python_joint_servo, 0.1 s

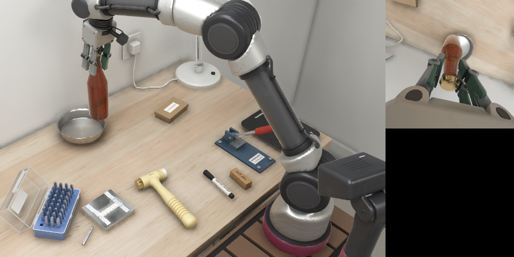R joints -18 31 70 -3 67 13, 934 56 255, 20 2 -98, -11 99 0, 32. Camera -124 851 1086, 50 -60 -63, -72 -69 8
arm.servo_j([-0.317, 0.549, 1.223, -0.050, 1.173, 0.225])
arm.gripper.move(0.032)

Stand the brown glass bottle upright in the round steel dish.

arm.servo_j([-0.349, 0.651, 1.059, -0.042, 1.228, 0.210])
arm.gripper.move(0.000)
